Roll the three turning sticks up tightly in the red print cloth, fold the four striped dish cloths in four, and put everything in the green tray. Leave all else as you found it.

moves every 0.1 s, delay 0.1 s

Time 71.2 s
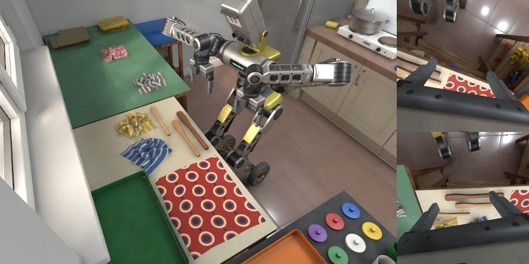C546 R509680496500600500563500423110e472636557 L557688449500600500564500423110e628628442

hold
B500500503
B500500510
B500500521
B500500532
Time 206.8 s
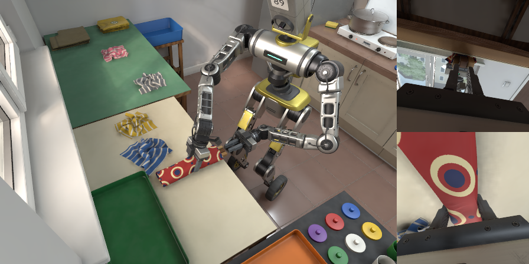C546 R498730418478597488548500412054e519662494 L537727440412500452548500412018e645707430

L500500500500500500492
hold
hold
L499500499
L498500499
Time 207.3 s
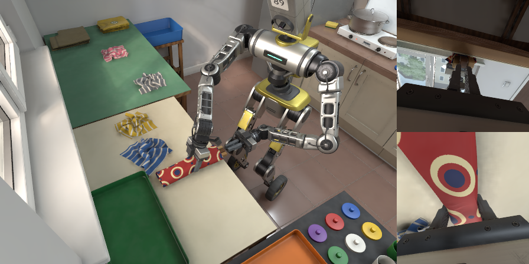C546 R498730418478597488548500412054e519662494 L537727439412500452548500412010e645707430

L497500498
L496500498
L495499497
L495499497
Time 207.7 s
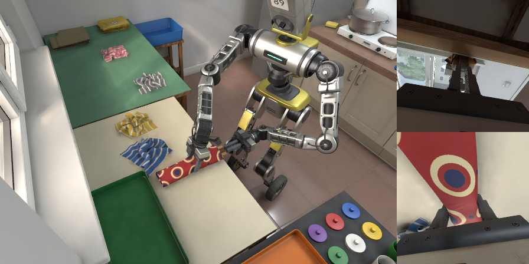C546 R498730418478597488548500412054e519662494 L536727438412500452548500412010e644707430

L494500497
L494501497
L494500497
L495500497
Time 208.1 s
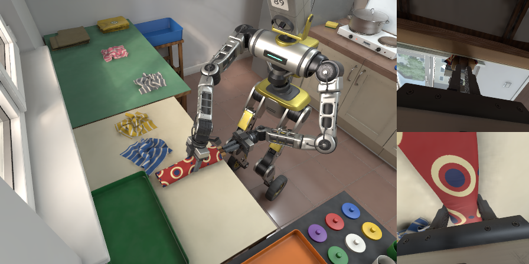C546 R498730418477597488548500412054e519662494 L533727437412500452548500412010e642707430

hold
hold
hold
L498500498
L497500498
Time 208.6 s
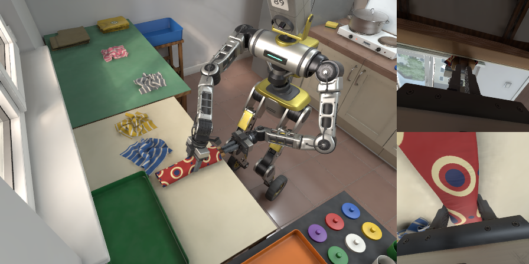C546 R498730417477597487548500412054e519662494 L533727437412500452548499412010e642707430

L495500497
L494500496
L494501496
L494501496
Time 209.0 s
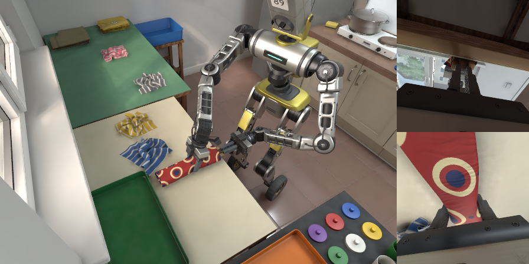C546 R498730417477597487548500412054e519662494 L531727436412500452548500412010e641707430

L494501496
hold
hold
L499501499
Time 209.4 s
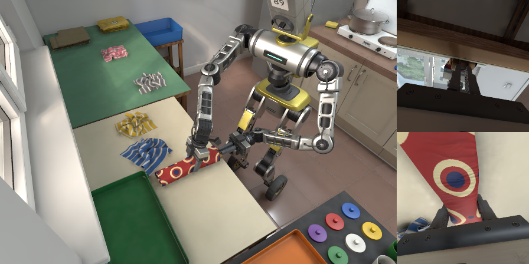C546 R498730418477597487548500412054e519662494 L530727435412500452548500412010e640707430

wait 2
L503500502
L509500504
L516500507
L519499510
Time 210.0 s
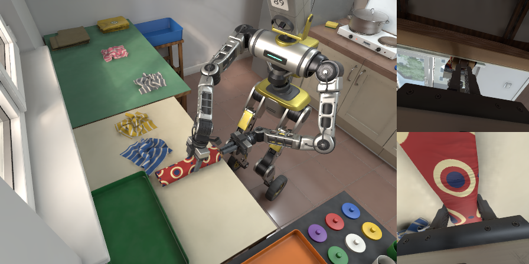C546 R498730418478597488548500412054e519662494 L533727437412500452548500412010e643707430

L517499509
L512499506
L506499503
hold
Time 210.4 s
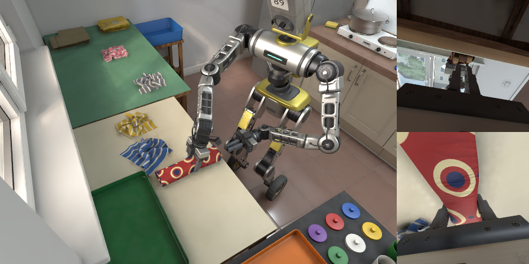C546 R498730418478597488548500412054e519662494 L539726439412500452548500412010e647707431

hold
hold
L500500500
R500500500500500500495
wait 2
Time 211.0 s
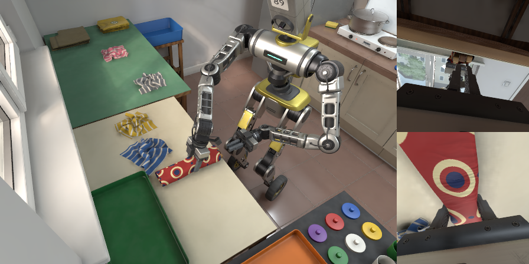C546 R498730417478597487548500412052e519662494 L539726439412500452548500412010e647707431

R500503500500500500495
hold
R500502501501500500495
hold
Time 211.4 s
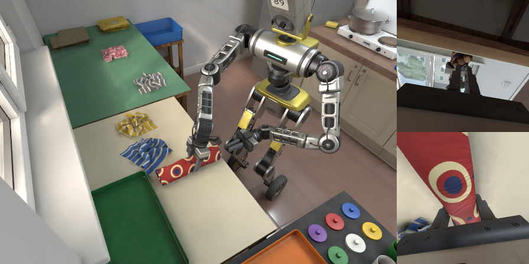C546 R498730417477597487548500412051e519662494 L539726439412500452548500412010e647707431

hold
R500502501500500500510
R500501501500500500504
hold
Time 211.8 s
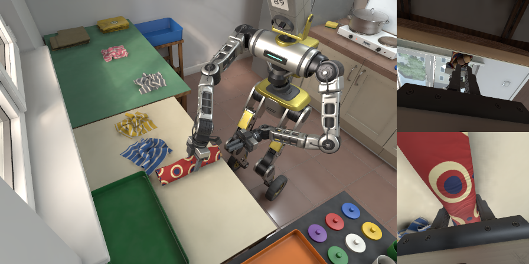C546 R498730417478597487548500412061e519662495 L539726439412500452548500412010e647707431

hold
hold
R500500500500500500504
hold
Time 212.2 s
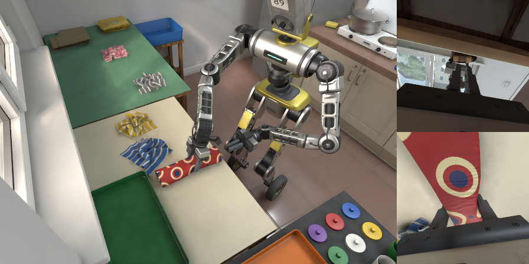C546 R498730418477597488548500412056e519662495 L539726439412500452548500412010e647707431

R500500500500500500505
hold
R500500500500500500508
hold
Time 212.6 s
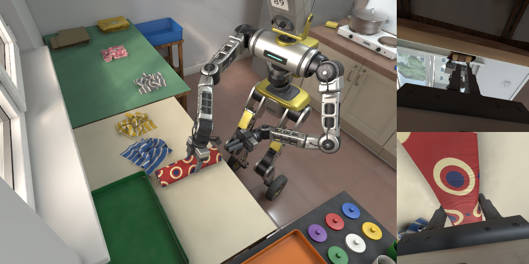C546 R498730418478597488548500412072e519662495 L539726439412500452548500412010e647707431

R500500500500500500512
hold
R500500500500500500508
hold
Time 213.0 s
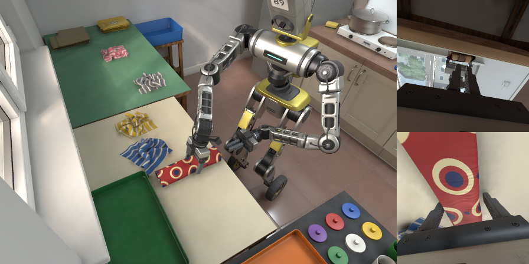C546 R498730418478597487548500412092e519662495 L539726439412500452548500412010e647707431

R500499500
R501495500
R501489501
R502481502
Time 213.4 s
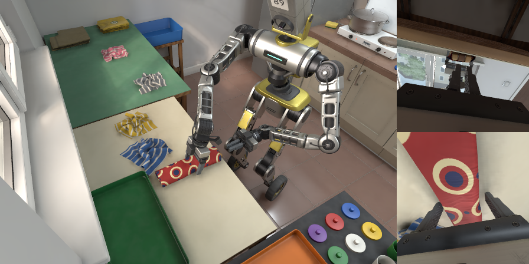C546 R498729418477597488548500412092e518661495 L539726439412500452548500412010e647707431

R503476502e490484504
R504472502
R504470503
R504473504
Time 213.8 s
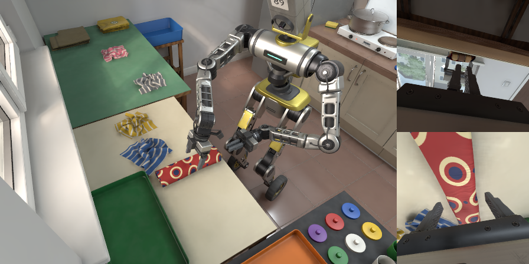C546 R500718419477597487548500412092e513655497 L539726439412500452548500412010e647707431

R502478505
R501488504
hold
hold
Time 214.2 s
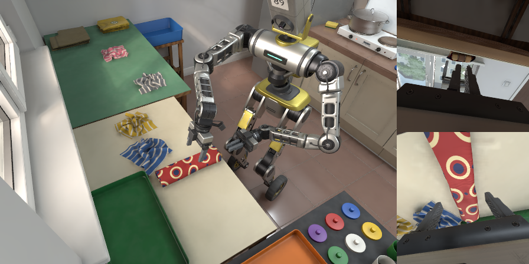C546 R501710420477597487548500412092e511652499 L539726439412500452548500412010e647707431

hold
hold
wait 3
R503495511502498498489 L507498500504500494510e505495493
R506490523503495496478 L514496500507500488519
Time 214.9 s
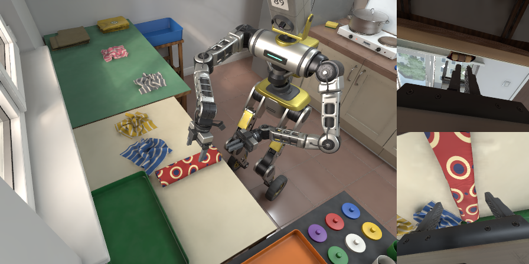C546 R501710422479597488549500413087e510652500 L540726439412504452548500412020e648706430

R508486535504494496500 L519493500508500485500
R511487542504494496495e473492533 L521492499509500485509
R511490542503494496500e476494532 L520491498510499486500
R509494539503493497495e480497532 L517491497510498486508
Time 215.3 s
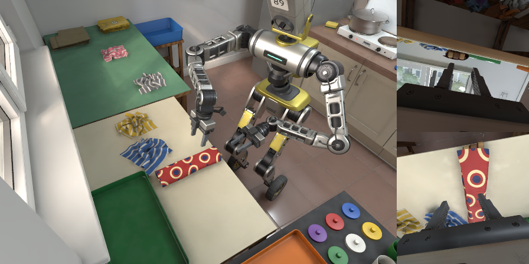C546 R505705438485598491557501418065e499649513 L548723439416529454549501413038e654701424

R508497538503492498500e484499528 L515491495511497486500
R508498538503492498495e485497530 L514490494512497486509
R507498538503492497500 L514489494512497486500
R507497537503492497495 L514489494512498486508
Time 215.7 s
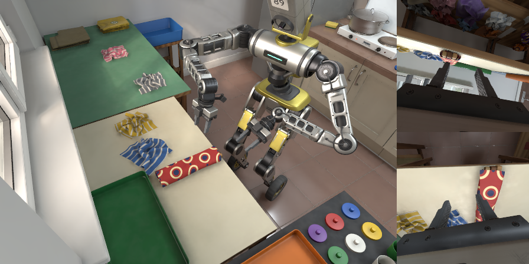C546 R509703454489599493566502425055e493648526 L554718436426553457553505415055e654695419

R507498537503493498500 L513489494512498486500
R507498536502493498495 L513489495511497486508
R506499535502492498500 L512489496511497486500
R506499534503492498495 L510490497512498486509
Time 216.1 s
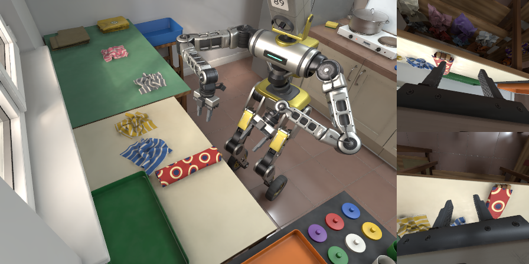C546 R512702469492600495575502433045e489648539 L560713434441573465557507418071e651690413

R506500532503492498500 L509491498512498486500
R506500531503492498496 L509491500512497485504
R506500530502493498500 L508491502511496485500e477492492
R507500530501494498496 L507492503510496485504e476492493
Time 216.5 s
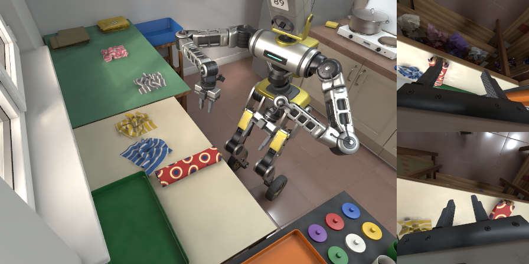C546 R515702483496600497582502442036e488648550 L564709434459588477562508422084e643686410

R507500530501495498500 L507492504510496485500e477489493
R507500529502495498496 L507492504510496485504e479485491
R506500527502494498500 L506493503510496485500e480483491
R506500524501494499496 L505494502510496485504e482483492
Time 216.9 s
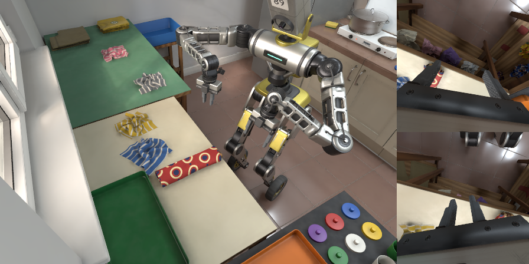C546 R518702495498600499586501449028e488648561 L567706435481598488568505427092e634680406

R504500517501494499500 L504495502509496485500e483483493
R503500511501494498500 L503497502509497486500e486483494
R501500505 L501499501506498491500
hold
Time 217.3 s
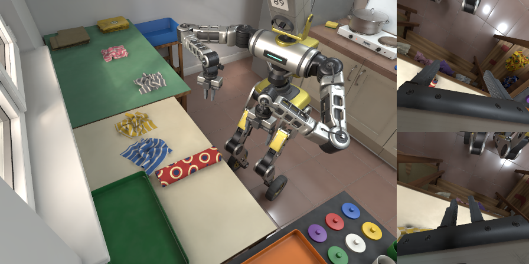C546 R519702501500600500590499456024e489648567 L568704436500600500571500430096e628674404

R500500500
hold
L500500500 B502500499
B509500495
B523500486
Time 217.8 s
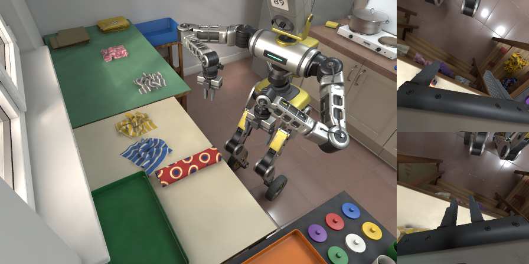C546 R519702501500600500590499456024e488648566 L567704436500600500571500430096e626674403

B538499477
B550499470
R499501500 B556498467
B556498466
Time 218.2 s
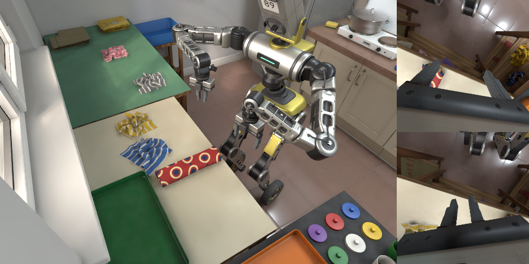C546 R505702496500600500586499449024e478648563 L549704427500600500566500425096e602674390

B550499470
B538499477
B523499486
hold
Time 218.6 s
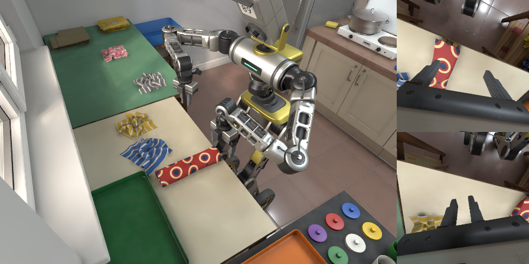C546 R488702491501600500582499443024e468648561 L526705420500600500560500420096e580674379

hold
R501499500 B499500500
B502501499
B504501498
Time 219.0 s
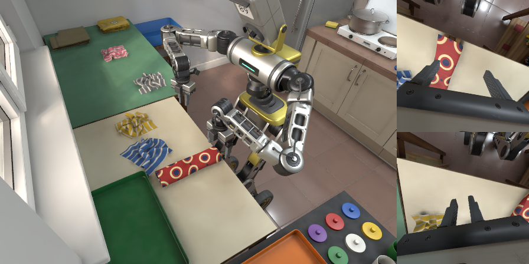C546 R488702492500600500582499442024e468648561 L525704420500600500559500420096e579674379

B505500497
B506499496
B507500496
B507500496
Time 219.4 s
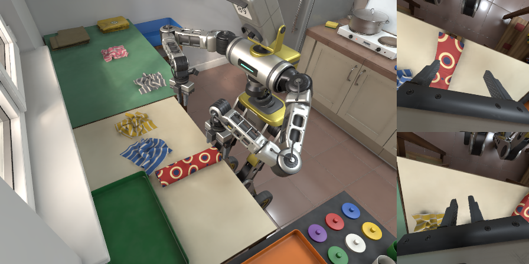C546 R486702491500600500581499441024e467648561 L523704419500600500559500419096e576674378

B507500496
B508500495
B509500494
B510500494
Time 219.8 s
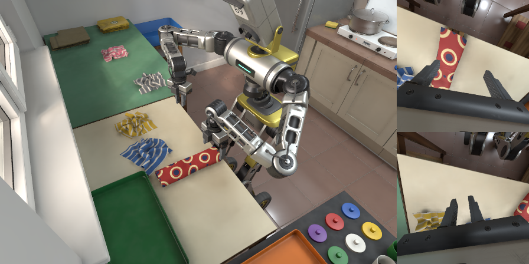C546 R483702491500600500580499440024e465648561 L519704418500600500558500418096e571674376

B510500494
B510500494
B510500494
B511500494
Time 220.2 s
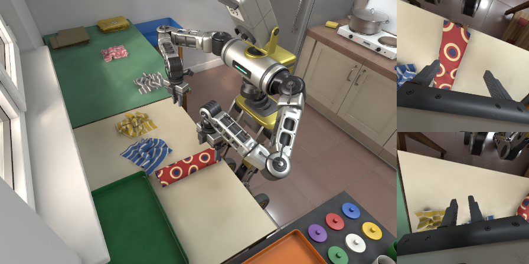C546 R479702490500600500579499439024e463648561 L514704417500600500556500417096e566674374

B511500493
B511500493
B511500493
B511500494
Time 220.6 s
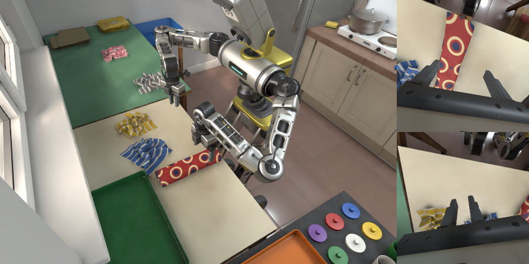C546 R475702489500600500578499437024e460648560 L508704415500600500555500416096e559674371

B511500494
B510500494
B510500494
B509500494
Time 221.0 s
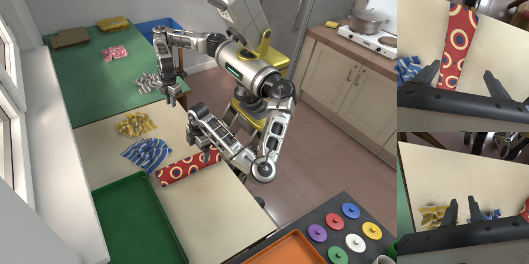C546 R471702489500600500577499436024e458648560 L503704414500600500553500415096e553674369

B509500494
B509500495
B508500495
B507500496
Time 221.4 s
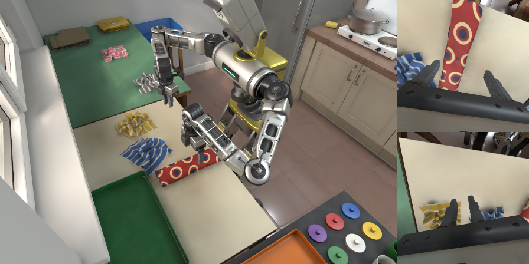C546 R468702488500600500576499435024e456648560 L499704413500600500552500414096e548674367

B506500496
B505500497
B505500497
B504500498
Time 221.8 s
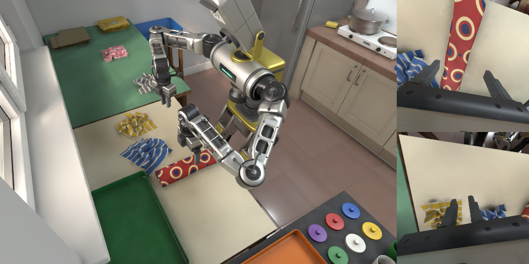C546 R466702488500600500575499434024e454648560 L496704413500600500551500414096e545674366

B503500498
hold
hold
hold
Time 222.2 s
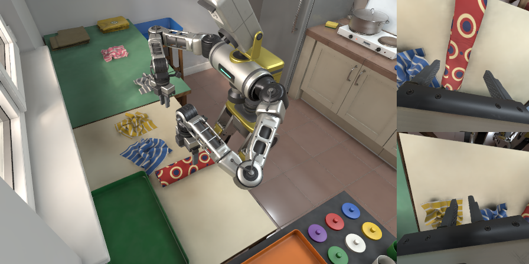C546 R465702488500600500575499433024e454648560 L494704412500600500550500414096e544674366

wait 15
L491511498500501500500e499495498
L482523496e497490497
L476533494500501500500e495493499
L476537494
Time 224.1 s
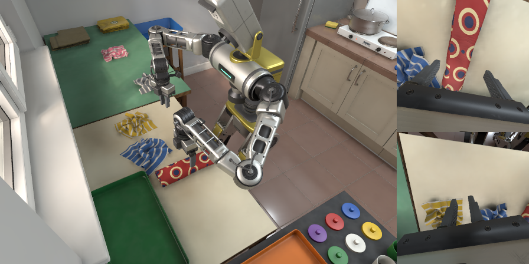C546 R465702488500600500575499433024e454648560 L490711411500600500549500413096e542671366

L484534496500501501500
L493529498
L498524499
L499521500
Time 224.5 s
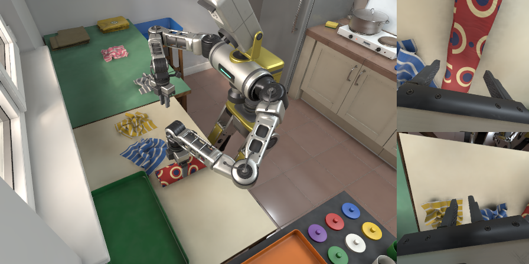C546 R465702488500600500575499433024e454648560 L484725410500600500548500413096e542676368

L500516501
L500511500
L500505500
hold
